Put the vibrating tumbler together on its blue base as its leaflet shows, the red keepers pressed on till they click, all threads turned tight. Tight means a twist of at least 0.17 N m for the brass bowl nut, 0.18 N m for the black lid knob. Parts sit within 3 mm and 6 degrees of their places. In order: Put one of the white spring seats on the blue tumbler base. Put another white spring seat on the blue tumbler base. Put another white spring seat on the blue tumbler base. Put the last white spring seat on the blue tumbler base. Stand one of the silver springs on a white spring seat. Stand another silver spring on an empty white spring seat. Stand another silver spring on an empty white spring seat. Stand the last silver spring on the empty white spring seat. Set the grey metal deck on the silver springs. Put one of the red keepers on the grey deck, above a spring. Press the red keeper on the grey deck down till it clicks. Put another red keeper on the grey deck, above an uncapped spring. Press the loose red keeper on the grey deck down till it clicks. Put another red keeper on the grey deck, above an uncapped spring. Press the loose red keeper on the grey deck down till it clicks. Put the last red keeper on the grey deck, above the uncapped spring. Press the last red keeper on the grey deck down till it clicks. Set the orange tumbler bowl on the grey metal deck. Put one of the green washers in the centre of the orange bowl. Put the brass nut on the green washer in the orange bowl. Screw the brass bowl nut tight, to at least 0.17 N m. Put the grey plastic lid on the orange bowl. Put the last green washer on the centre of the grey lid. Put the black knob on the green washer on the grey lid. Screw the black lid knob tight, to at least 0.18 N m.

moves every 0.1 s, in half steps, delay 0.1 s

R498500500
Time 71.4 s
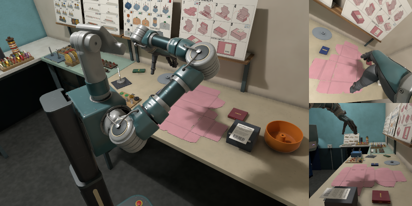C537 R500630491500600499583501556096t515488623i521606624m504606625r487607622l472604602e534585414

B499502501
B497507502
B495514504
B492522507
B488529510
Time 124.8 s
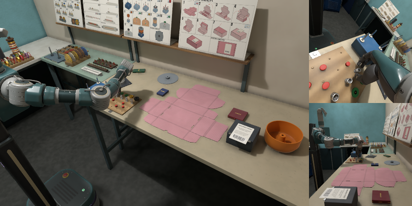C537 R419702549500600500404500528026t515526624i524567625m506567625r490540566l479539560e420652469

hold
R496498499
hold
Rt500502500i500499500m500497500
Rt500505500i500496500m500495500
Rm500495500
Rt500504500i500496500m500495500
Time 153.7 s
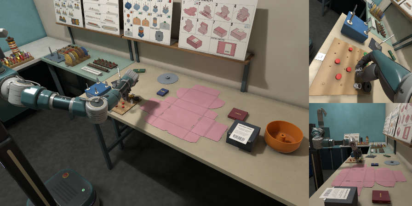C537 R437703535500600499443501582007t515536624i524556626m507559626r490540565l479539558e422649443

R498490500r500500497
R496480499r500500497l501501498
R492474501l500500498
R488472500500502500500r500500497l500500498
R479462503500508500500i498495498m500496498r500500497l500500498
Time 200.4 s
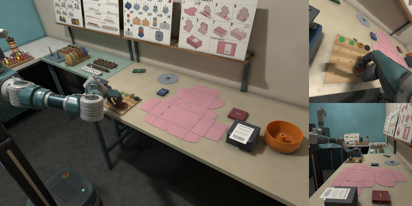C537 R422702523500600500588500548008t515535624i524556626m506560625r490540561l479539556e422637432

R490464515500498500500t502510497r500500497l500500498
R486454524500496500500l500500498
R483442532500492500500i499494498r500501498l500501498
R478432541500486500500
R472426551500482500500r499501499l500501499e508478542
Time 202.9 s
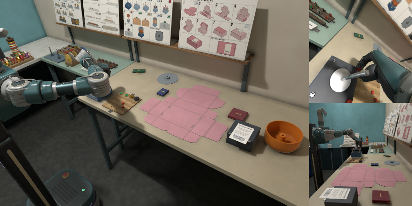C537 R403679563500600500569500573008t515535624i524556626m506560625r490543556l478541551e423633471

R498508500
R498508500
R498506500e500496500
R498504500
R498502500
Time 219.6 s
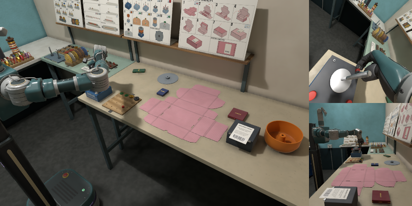C537 R385680577500600500427500568005t515535624i524554626m507556626r490540566l479539560e420633483

R498510500t501510498i499498499r500500498l500500498
R498512500t501511497m500498498
R498514500t501509498i500498499m500497499r500500498l500500498
R498514500i500497499r500500498
R498514500l500500499
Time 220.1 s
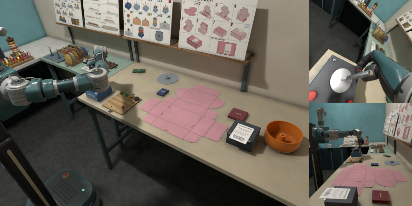C537 R385680577500600500427500569003t515537624i524553625m506556625r490540564l479539558e420633483

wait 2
R496508499t500504499i499499499m500498499
R496504499t499500500i499500500m500501500
R496502499t500499500i500501500
R496500499t500498500i500502500m500502500
Rt500498500i501503500m500503500
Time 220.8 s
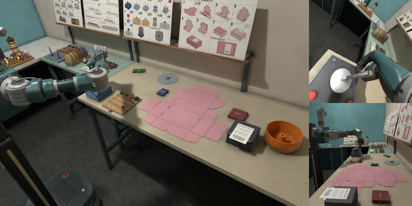C537 R385680577500600500427500568005t515536624i524554625m506557625r490540563l478539557e420633483

Rt500497500i500503500m500503500
R498504500t500495500i500507500m500504500r500500502l500500501
R498508500t500494500l500500502
R498510500t500495500
R498508500t500498500r500500502
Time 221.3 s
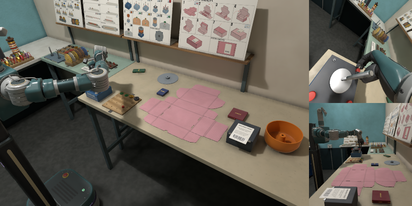C537 R385681577500600500427500568017t515530624i524561625m506562625r490540564l478539558e420634483

Rt500501500l501500501
Rt500502500
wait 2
Rt500505500i500496500m500495500
hold
Rt500505500i500496500m500495500
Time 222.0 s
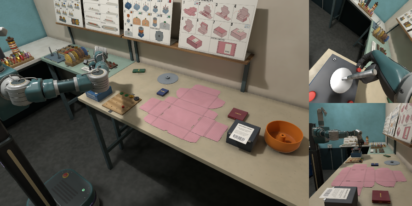C537 R385682577500600500427500568013t515532625i524560625m506560626r490540566l479539560e420634483

R496500499t500499500i500496501m500499500
Ri500496500
Rt500504499i500499500m500498499
R496496499t501511497i499498498m500495498r500500499l500500499
R498492498t501517495i499497498m500493497r500500497l500500497
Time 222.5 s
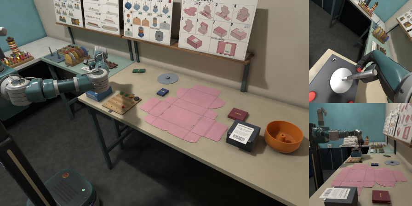C537 R385682577500600500427500568010t515532625i524557626m506558626r490540566l479539560e420634483

Rt501515496i499496498
R496494499t501514496i499495498m499492497r500500497
Rt501515495i498493498m499491496r500500497l501501498
Rt501517494m499490495l501501498
Rt501513495i499495498m500493496
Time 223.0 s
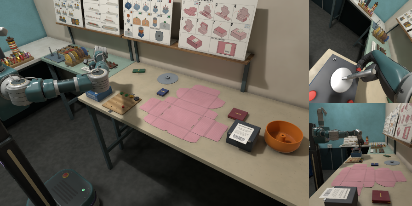C537 R385682577500600500427500568008t515535625i523557625m506558626r491540562l479540556e420634482

Rt500504499i500498499m500498499r500500501l500499501
Rt500499500i501501500m500501500
Rt500499500i500502500m500502500
R496494499t500499500i500503500m500502500
R498488500t500498500i500503500m500503500
R499478496t500495500i500506500m500506500r500500501l500500501e502484500
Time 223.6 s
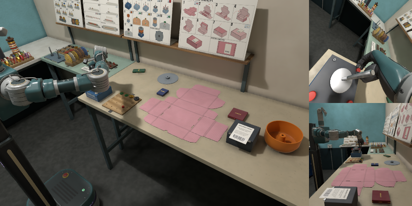C537 R385681577500600500427500568013t515532625i524559625m506560626r491540562l479539556e420634483

R508468487t500493499i500508500m500508499r500500502l500500502
R518462474
R533464456500502500500t500497500m500503500r499500502l500500502
R545470440500506500500r499500502
R555474427498510500500
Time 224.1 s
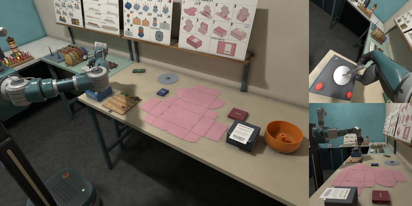C537 R391672571500600500428500569028t515525624i524567625m506568625r490540565l479539559e423630474

R560476422498512500500t500501500e516486417
R562482420500514500500e511490413
R562490420500516500500e505498408
R563496418500516500500e501496411
R563504418498516500500
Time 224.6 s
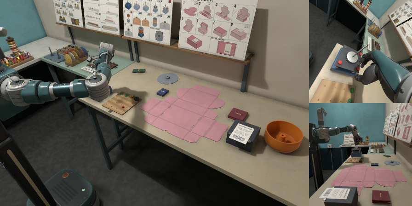C537 R407668550500600500437500578027t515526624i524568625m506568626r490540566l479539559e425627450

R560518422498518500500
R557532428500518500500
R550556437500516500500
R545570444500516500500
R540578451498514500500
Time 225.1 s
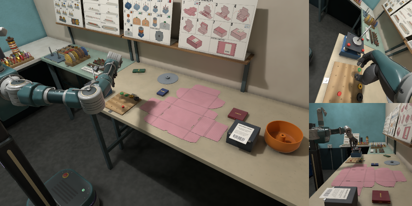C537 R423677531500600500450500586027t515526624i524568625m506568626r490540566l479539559e422630431

R535576455498512498500
R530568460500508498500
R526556463
R520544473500502500500
R513532482
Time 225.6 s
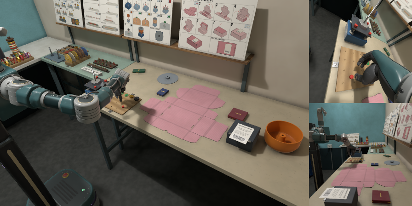C537 R432694520500600500456500590027t515526624i524568625m506568626r490540566l479539559e420633424

R505516491
hold
hold
hold
R498512502
R498522502
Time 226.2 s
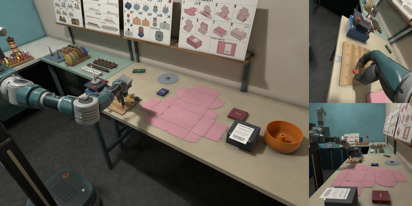C537 R433698519500600499457500590027t515526624i524568625m506568626r490540566l479539559e420634423

R498524502e501500504
R496516499
R498510500
R498510500
R498510500
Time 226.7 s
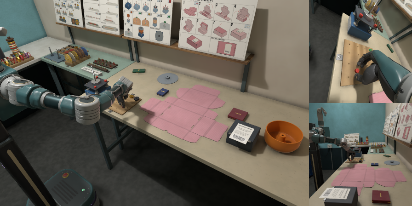C537 R433703519500600499457501590027t515526624i524568625m506568626r490540566l479539559e420634425

R496510499
R496506499
hold
hold
R498498500t500503500i500498501m500497500
Rt500505500i500496501m500494500
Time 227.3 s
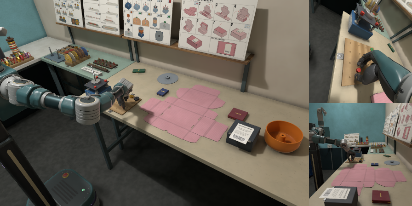C537 R433705519500600499457501590027t515526624i524568625m506568626r490540566l479539559e420634425

Rt500505500i500495500
Rt500505500i500493500m500494500
Rt500504500i500493500m500494500
Rt500504500i500494500m500494500
Rt500504500i500493500m500494500
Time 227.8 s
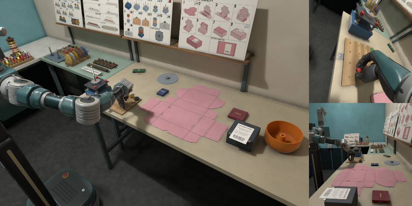C537 R433705519500600499457501590012t515533625i524559626m506559626r490540566l479539559e420634425

Rt500500499m500499499
Rt500505498i499497498m500497498
Rt501511496i498496497m500496497r500501498l500500498
Rt501513497r500500497l501500497
R498490500t501510498i499497499
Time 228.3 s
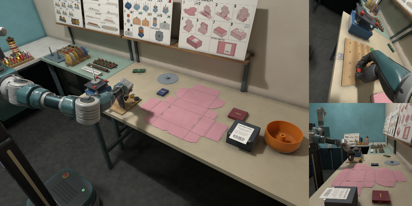C537 R433705519500600499457501590009t515533624i524556625m507557625r490540565l478539558e420634425

R496482499t501508498i499496499r500500497l501501497
R496474499r500500497
R496470499t501508497i499495498l500500498
R498460500t501509497r500501497l500500498
R496448499500498500500m499495498l500500498
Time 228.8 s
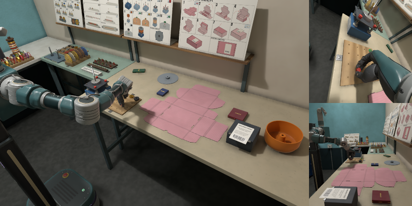C537 R433699519500600500457501590009t515534624i524557625m507557625r490540560l479540554e420633423

R496430499500490500500r500501497l500501498
R492416501500478500500l500501498
R475412508500462500500t501510497r500501498
R451420519498448500500t501511497i499494498m500495498l500501499
R425446529498436500500r500501499e519492561
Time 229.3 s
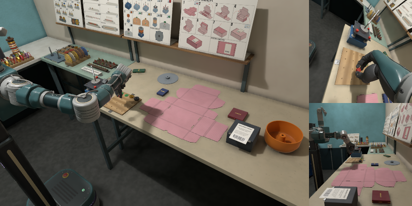C537 R430680520500600500440500580008t515534624i524557625m506557625r490542557l478541552e421630427

R406474537498428500500r500501499
R395492537500422500500
R394498537500418500500
R395500537498416500500e509508602
R395498539498416500500e503502616
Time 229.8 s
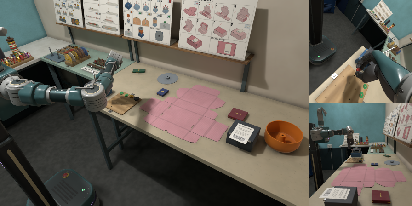C537 R406675529501600500403501524008t515534624i524556625m506557625r490543556l478542551e425631450

R395498539498418500500
R395498539498420502500
R395498537500424502500
R399498540500430500500e466504618
R410500549500440500500e459494615
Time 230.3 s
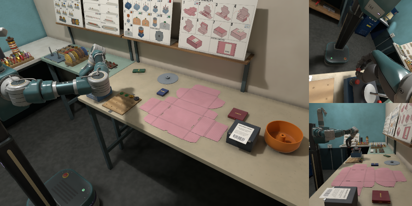C537 R379675539500600500411500454008t515534624i524556625m506557625r490543556l478542551e420633481

R426502562500450500500e451490612
R464502567500466500500e454482590
R498502566500482500500e462472567
R518502555e474468543
R517502539e481474530
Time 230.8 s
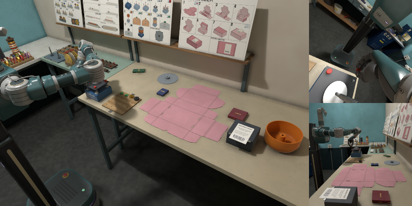C537 R369675555500600499431499427008t515534624i524556625m506557625r490543556l478542551e410627502

R509500520
hold
R498500500
hold
hold
R498506500
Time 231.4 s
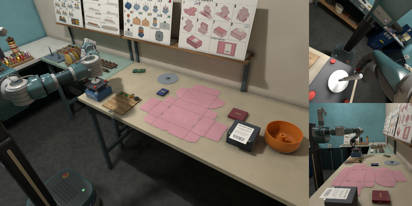C537 R371676559500600500431499427008t515534624i524556625m506557625r490543556l478542551e409625504

R498514500
R500516500
R500514500
R498510500
R498508500
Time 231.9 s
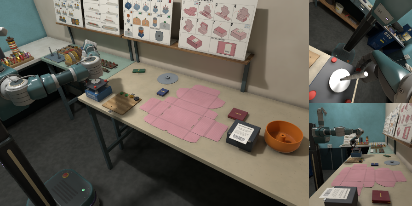C537 R372679559500600500431500427008t515534624i524556625m506557625r490543556l478542551e409627504

R498508500t500511497
R496508499
R496508499
R496506497
R498504498
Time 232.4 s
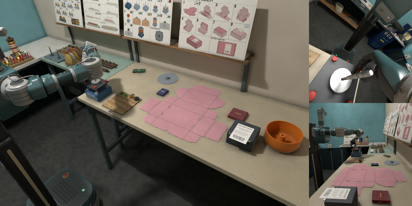C537 R372681559500600500431500427008t515534624i524556625m506557625r490543556l478542551e409628504

hold
R498500500
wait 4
R498502500
hold
hold
Rt501509497i499496499m500496498
Rt500503499i500499499m500498499
Rt500499500i500501500m500501500
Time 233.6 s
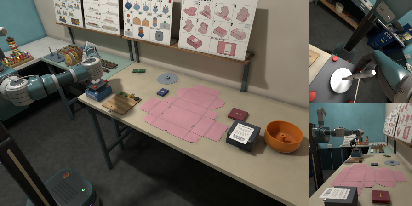C537 R372681559500600500431500427008t515534624i524557625m506558625r490543556l478542551e409628504

R496500499t500499500i500501500m500501500
R496494499t500498500i500502500m500502500
R496488499t500498500i500502500m500503500
R498488500t500498500i500503500
Ri500503500m500503500r500499501l500499501
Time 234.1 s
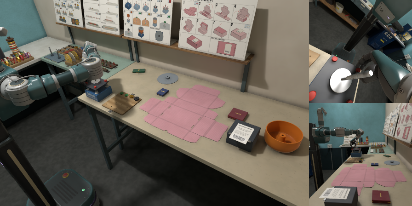C537 R372680559500600500431500427014t514531624i524560625m506561625r490543556l478542551e409628504

Rt501500500r500497503l500500503
Ri499502500m500501500r500498506l500499503
Rt500503500i499497500m500497500r500499509l501498507
Rt500505500i499495500m500495500l501498506
Rt500505500i500495500m500495500
